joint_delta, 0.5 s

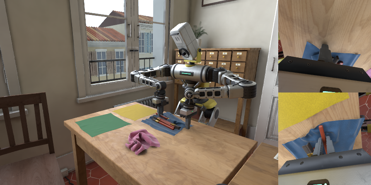R joints 83 24 -95 111 81 -85 10, 361 -41 761, 0 0 -100, -98 22 0, 13. L joints 81 52 -93 115 81 -83 -28, 391 196 754, 0 0 -100, 100 -3 0, 0. Torso joints 279. Base. Camera 1269 690 1210, -67 -70 -24, -72 69 -1

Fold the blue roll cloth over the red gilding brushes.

R500500500500500500496487 L545459534528549442475539 B500500500
